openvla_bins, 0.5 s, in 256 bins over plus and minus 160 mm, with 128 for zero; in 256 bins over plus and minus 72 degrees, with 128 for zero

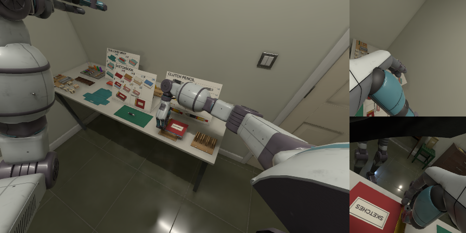R -67 56 876, 1 69 72, -49 63 -60, 12, tips 21 41 153, 33 73 154, 9 74 154. L -276 -356 423, 59 -33 74, 79 41 -45, 119, tips 21 14 152, 30 -130 154, 6 -130 154. Base. Head -22 46. Camera 749, 0 -69 -72

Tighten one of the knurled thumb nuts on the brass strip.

129 128 128 129 189 191 0 129 133 127 128 126 127 128 125 127 128 128 128 128 128 128 255 128 128 128 128 128 128 128 128 128 128 128 128 128 128
